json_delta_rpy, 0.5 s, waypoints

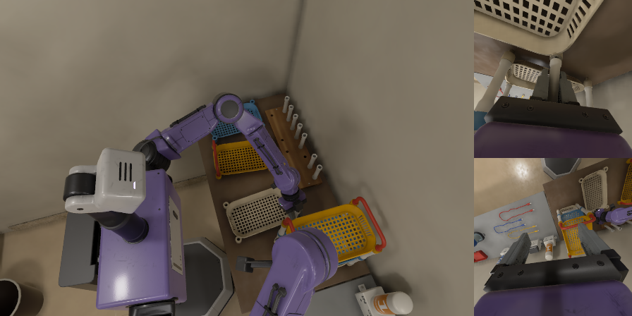R 390 -167 1398, 0 0 -100, 0 100 0, 94. L 552 78 918, 19 -46 -87, 92 38 -1, 21. Base. Camera 292 -225 2051, 5 47 -88, 99 -15 -2

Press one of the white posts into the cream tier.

{"right": {"position": {"x": -0.7, "y": -0.4, "z": 0.1}}, "left": {"position": {"x": 0.7, "y": -2.5, "z": -21.3}, "rotation": {"roll": 0.0, "pitch": -0.1, "yaw": 0.0}, "grip": 0.00}}
